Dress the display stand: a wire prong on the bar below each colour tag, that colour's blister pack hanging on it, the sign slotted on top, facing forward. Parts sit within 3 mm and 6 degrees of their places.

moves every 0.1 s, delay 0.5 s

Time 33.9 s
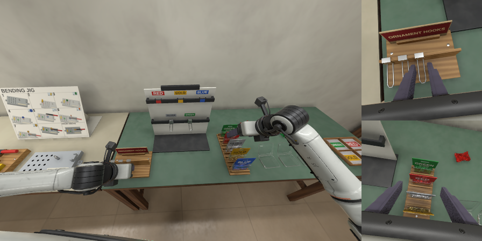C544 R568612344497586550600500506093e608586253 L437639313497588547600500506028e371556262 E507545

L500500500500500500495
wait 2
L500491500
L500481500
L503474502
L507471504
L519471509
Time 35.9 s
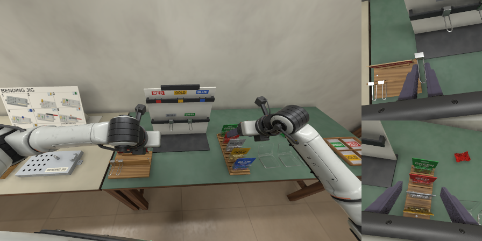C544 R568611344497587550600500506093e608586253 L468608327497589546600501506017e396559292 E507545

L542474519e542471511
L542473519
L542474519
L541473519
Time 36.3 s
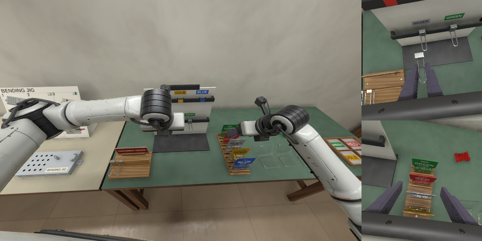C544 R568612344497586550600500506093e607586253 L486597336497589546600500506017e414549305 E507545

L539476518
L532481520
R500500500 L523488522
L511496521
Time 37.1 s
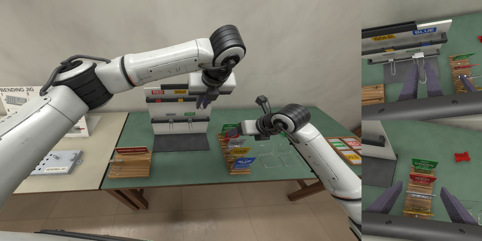C544 R568610344497586550600500506093e607585254 L521574352497589545600500506017e450529310 E507545

hold
hold
hold
L500505503500500501500
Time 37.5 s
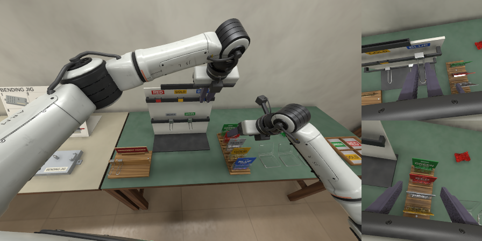C544 R568610344497587550600500506093e608585254 L524573359498589546600500506017e455528309 E507545

L500510505
L500512503500500501500
L500511501
L500511500
L500511500
L500507500
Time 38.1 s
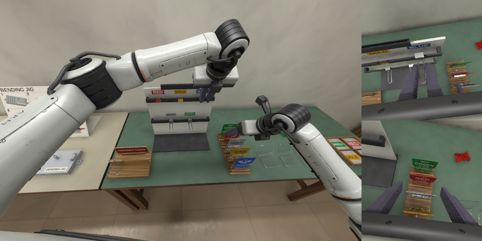C544 R568610344497586550600500506093e608585254 L524574360497589546600500506017e455528309 E507545

hold
hold
L500500500500500500511
hold
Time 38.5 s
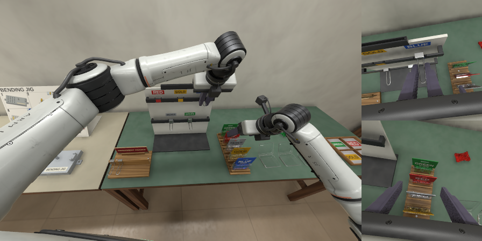C544 R568610344497586550600500506093e608585254 L524579361496589546600501506017e455531309 E507545

hold
hold
hold
hold
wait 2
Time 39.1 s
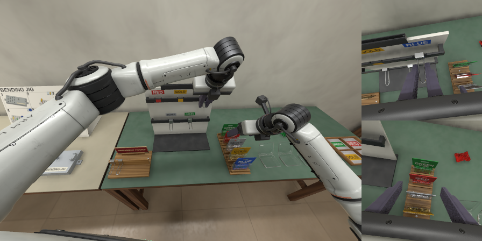C544 R568610344497586550600500506093e608585254 L524581361496589546600501506017e455532309 E507545

L500493494
L499487487
L493483481
L484483478
L470488479
L459495479e457493503
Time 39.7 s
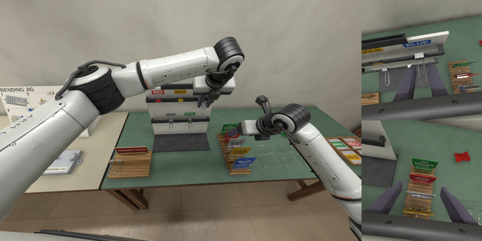C544 R568610344497586550600500506093e608585254 L524581361496589546600501506028e455532309 E507545

L453503480e449492500
L451508480e450494497
L453516481e451497494
L455523481e455505492
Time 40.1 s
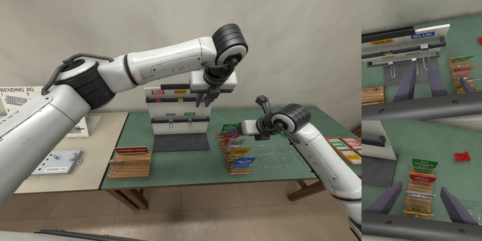C544 R568610344497586550600500506093e608585254 L520574353496589546600501506028e450529310 E507545

L457529482e456514490
L459531483e459516488
L460532483e460515485
L460532483499500500500
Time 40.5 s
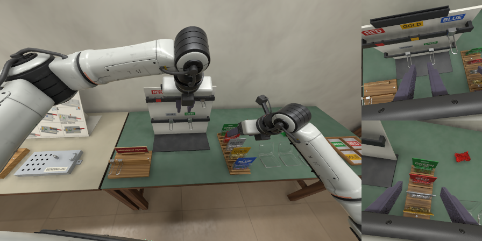C544 R568610344497586550600500506093e608585254 L502574344497588547600501506028e430527309 E507545

L460532484
L461531484499499500500
L461531483
L461531483
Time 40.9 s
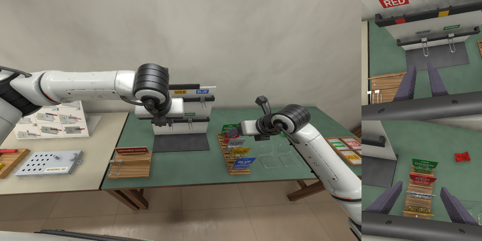C544 R568611344497586550600500506093e608586253 L481588335497589546600501506028e410532305 E507545

L460531484
L460531484
L461531483499500500500
L461531483
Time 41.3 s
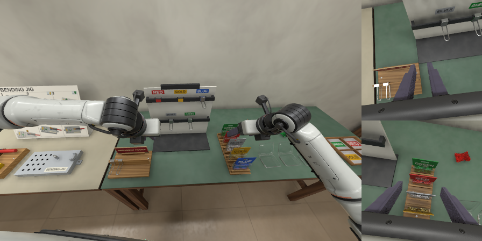C544 R568610344497586550600500506093e608585254 L464601328497589545600500506028e393538295 E507545

L463529484
L466526486
L475520490
L483513493
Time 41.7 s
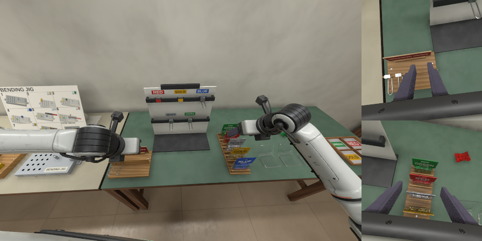C544 R568610344497586550600500506093e608585254 L449613322497589545600501506028e377543279 E507545

L492506496
hold
hold
L501509501
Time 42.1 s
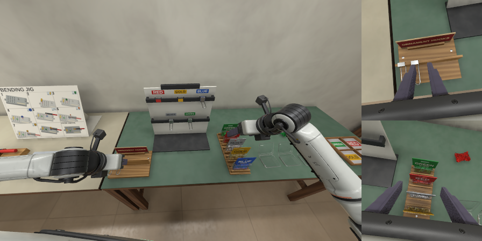C544 R568610344497586550600500506093e608585254 L431627314497589545600501506028e367543261 E507545

L501517501
L500519500
L500516500
L500510499
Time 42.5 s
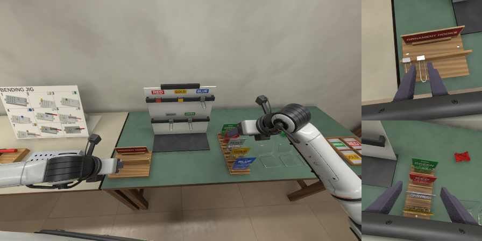C544 R568610344497587550600500506093e608585254 L428629313497589545600501506028e365542256 E507545

hold
L500500500
hold
L500500501500501500485
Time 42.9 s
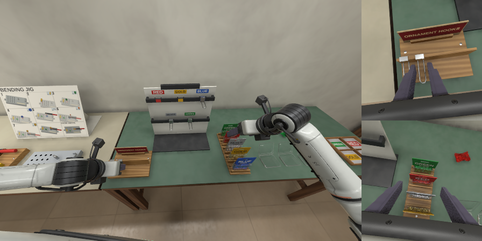C544 R568610344497587550600500506093e608585254 L428636313497589545600501506028e366544258 E507545

hold
hold
hold
hold
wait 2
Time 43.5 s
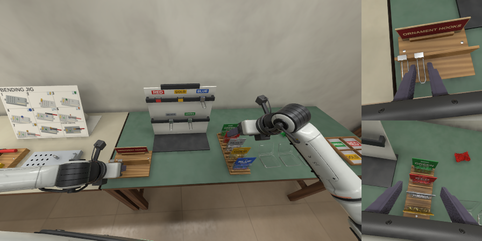C544 R568610344497586550600500506093e608585254 L428638313497589545600501506028e367545259 E507545

L500500500500500500495
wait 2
L500491500
L500481500
L502474501
L507471504
L517470509
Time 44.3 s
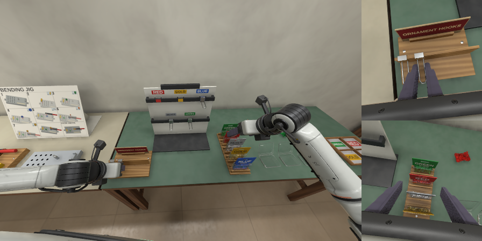C544 R568610344497586550600500506093e608585254 L428638313497589545600501506017e367545259 E507545

L528471515e513499533
L535471519e520502543
L537471521500499500500e525500546
L538472520
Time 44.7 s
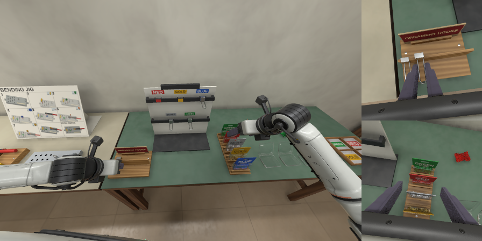C544 R568610344497586550600500506093e608585254 L429631313497589545600500506017e366543256 E507545

L539471521
L539471520
L539471521
L538471521
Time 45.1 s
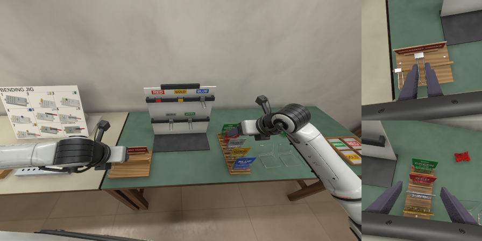C544 R568610344497587550600500506093e608585254 L439618319497589545600501505017e371543268 E507545

L538471520
L539471520e537484525
L539471521
L538471521
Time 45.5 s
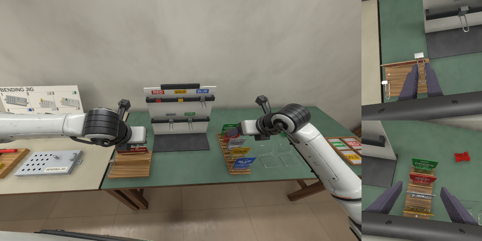C544 R568610344497587550600500506093e608585254 L456605328497590544600501506017e384541287 E507545

L538471521500501499500
L538471520
L536472520
L529479522
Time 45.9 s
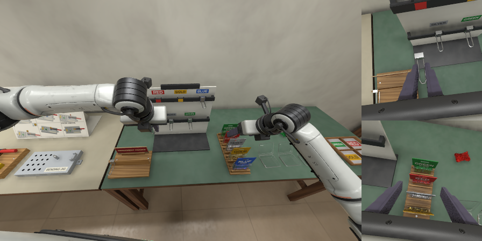C544 R568611344497587550600500506093e608585254 L473593337497590544600501506017e400536300 E507545

L520487523
L510495521
L503500517
L500501509
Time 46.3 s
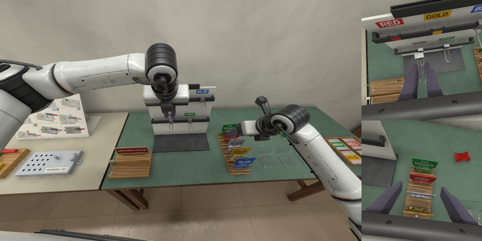C544 R568611343497587550600500506093e608585253 L489580346497590543600500506017e417530307 E507545

L500501503
hold
hold
L499504503
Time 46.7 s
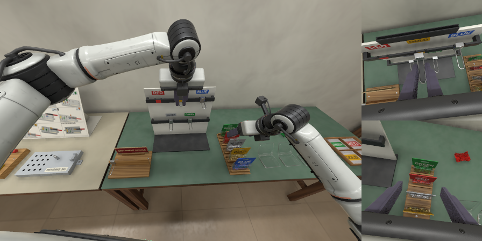C544 R568611344497587550600500506093e607585253 L499574356497590543600500506017e428526309 E507545

L499508505500499501500
L500511504
L501512501
L500512500
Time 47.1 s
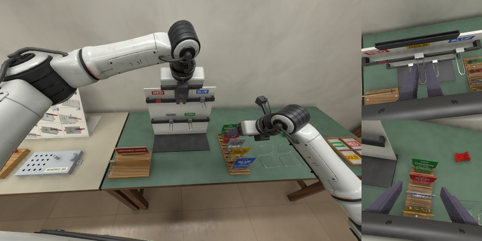C544 R568611344497586550600500506093e608585253 L499574358498590544600500506017e429527309 E507545

L500511500
L500506500
L500502500
hold
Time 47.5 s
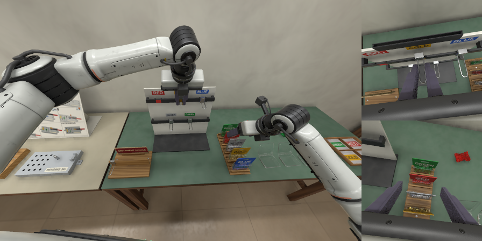C544 R568611344497587550600500506093e608585253 L499577359496590544600501506017e429528310 E507545

hold
L500500500500500500511
hold
hold
